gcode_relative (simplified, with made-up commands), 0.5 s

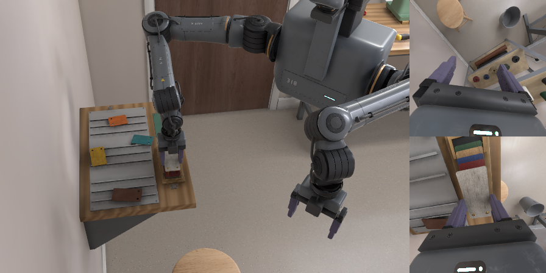R 378 -354 65, 0 0 -100, -70 71 0, 53. L 584 219 412, 0 0 -100, 0 100 0, 94. Base. Camera 1282 328 1331, -60 -37 -71, -56 83 5

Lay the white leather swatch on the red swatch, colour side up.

T1 G91 G1 X-0.5 Y-0.5 Z-25.9 A0.0 B0.0 C0.0 S49.3
